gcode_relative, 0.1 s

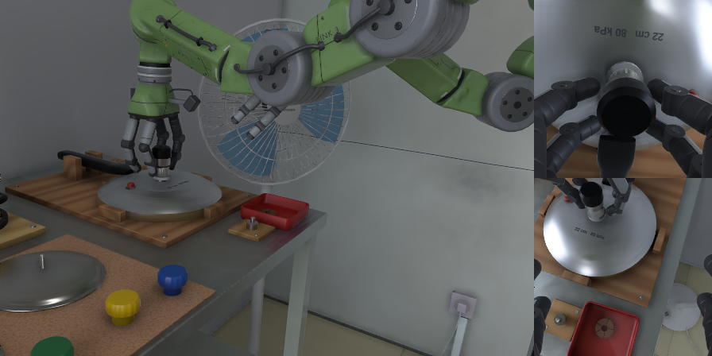R 463 -17 163, 60 22 -77, 35 -94 0, 126, tips 18 -74 146, 18 74 146, -18 74 146, -18 -74 146. L 612 81 66, 0 0 -100, -6 100 0, 37, tips 18 26 147, 18 -26 146, -18 -26 146, -18 26 146. Base. Camera 38 738 321, 44 -85 -30, -88 -48 8

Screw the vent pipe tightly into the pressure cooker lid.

T2 G91 G1 X-1.7 Y3.5 Z0.4 A0.0 B0.0 C12.4 S37.0
